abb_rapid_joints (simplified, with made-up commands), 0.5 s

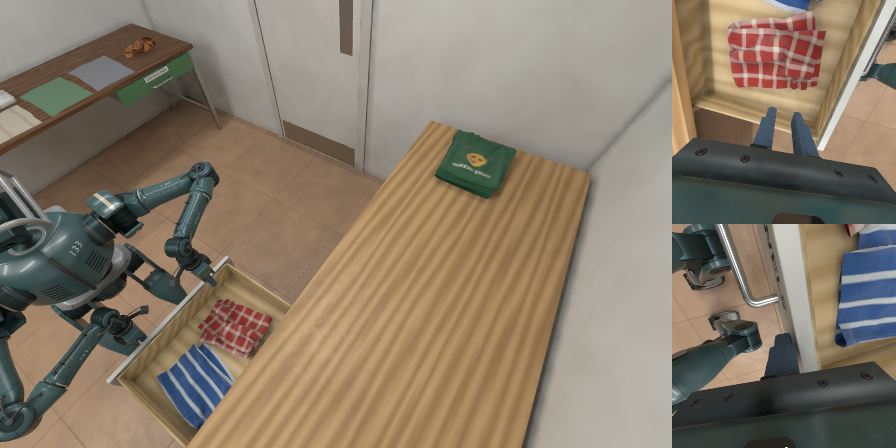R joints 69 23 -102 129 52 -90 18, 280 -43 736, 18 1 -98, 98 1 18, 0. L joints 102 62 -99 124 87 -84 -28, 407 241 897, 18 -1 -98, -98 0 -18, 22. Torso joints 298. Base. Camera 1070 137 1902, -35 46 -82, 82 56 -4
T_ROB_R: MoveAbsJ [69.0,23.2,-102.0,129.1,52.1,-90.3,18.1], v10, fine, tool0;
T_ROB_R: g_MoveTo 0.0;
T_ROB_L: MoveAbsJ [102.4,62.5,-98.6,123.8,87.4,-83.7,-28.4], v10, fine, tool0;
T_ROB_L: g_MoveTo 22.5;
Set_torso [298.5];
Set_base [0.0,0.0,0.0];

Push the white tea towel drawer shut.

T_ROB_R: MoveAbsJ [69.8,23.6,-102.2,127.2,49.2,-89.5,16.9], v50, fine, tool0;
T_ROB_L: MoveAbsJ [102.3,62.4,-98.6,123.7,87.4,-83.6,-28.5], v10, fine, tool0;
